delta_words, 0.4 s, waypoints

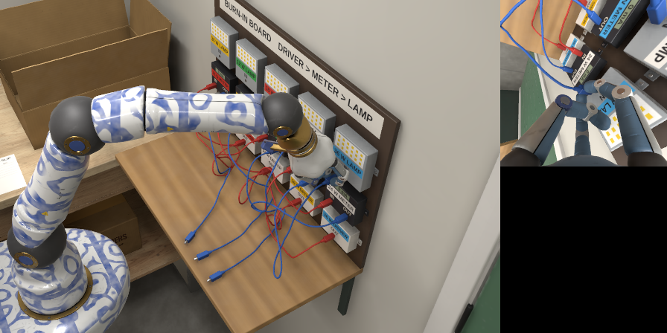R 172 788 808, 44 85 28, 71 -52 46, 18, tips 0 27 100, 11 3 143, -11 2 144. Base. Camera 1053, 1 68 73, 100 -2 0

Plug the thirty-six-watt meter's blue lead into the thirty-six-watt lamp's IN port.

R right 16 down 2 away 11 tipnear 4 ccw 1 tipright 2 close 15t500500501i485499493m515499492 B500500500
